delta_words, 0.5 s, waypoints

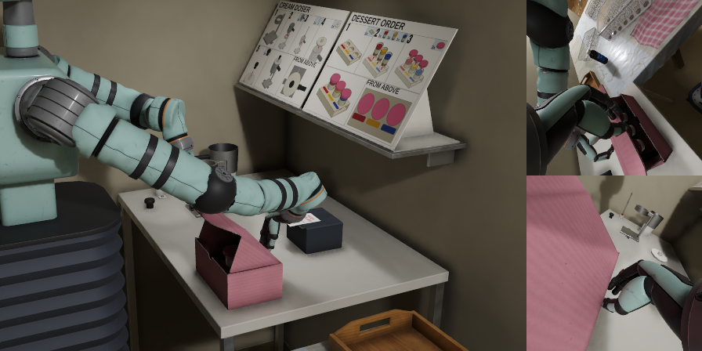R 12 683 1447, -28 95 -13, -27 6 96, 16, tips 12 25 104, 17 53 105, 4 54 105. L -157 544 1382, 5 96 29, -54 -22 81, 15, tips 13 -25 104, 18 -52 105, 3 -53 105. Base. Camera 765, 0 33 94, 100 -1 0

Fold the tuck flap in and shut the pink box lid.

R right 0 tipaway 0t501500500i500501500 L down 10 away 1 tipaway 2 tipright 4 open 2t500500500i499497501m500498501 B500500500
